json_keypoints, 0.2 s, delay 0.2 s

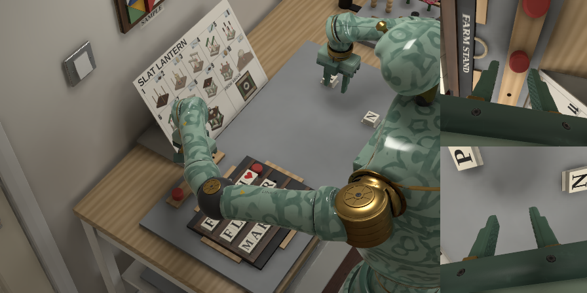R 405 -303 113, 1 -1 -100, -100 -1 -1, 44. L 581 128 73, -1 -1 -100, 100 -1 -1, 42. Base. Camera -166 949 1457, 41 -50 -76, -81 -58 -5
{"right": {"points": [403.3, -301.6, 233.4, 436.5, -302.9, 113.7, 372.6, -303.3, 113.1]}, "left": {"points": [581.8, 128.7, 192.8, 611.7, 127.3, 72.6, 550.1, 127.9, 73.0]}, "base": [0.0, 0.0, 0.000]}

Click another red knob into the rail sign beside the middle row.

{"right": {"points": [403.3, -301.7, 233.3, 436.5, -303.0, 113.6, 372.5, -303.4, 113.0]}, "left": {"points": [587.3, 132.3, 193.0, 618.2, 131.3, 73.1, 556.6, 132.0, 73.0]}}
